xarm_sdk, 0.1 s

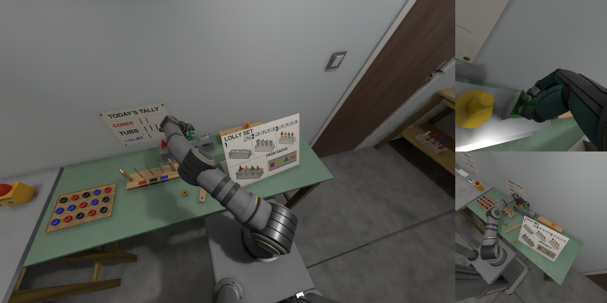R 636 197 121, 0 -5 -100, 83 -56 2, 10, tips 13 26 105, 17 48 105, 3 51 106. Base. Camera 12 141 757, 58 -16 -80, -26 -97 0
arm.set_servo_cartesian([636.4, 196.9, 120.9, 178.6, 2.3, 55.6])
arm.set_gripper_position(110)
arm.move_thumb(12.5, 26.2, 104.7)
arm.move_index(17.3, 47.9, 105.3)
arm.move_middle(2.9, 50.6, 105.8)
base.move(0.0, 0.0, 0.0)

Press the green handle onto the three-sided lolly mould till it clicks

arm.set_servo_cartesian([636.6, 196.8, 122.6, 178.6, 2.4, 55.7])
arm.set_gripper_position(82)
arm.move_thumb(12.6, 28.5, 104.4)
arm.move_index(17.2, 47.4, 105.0)
arm.move_middle(3.1, 48.8, 105.0)
base.move(0.1, 0.2, 0.0)
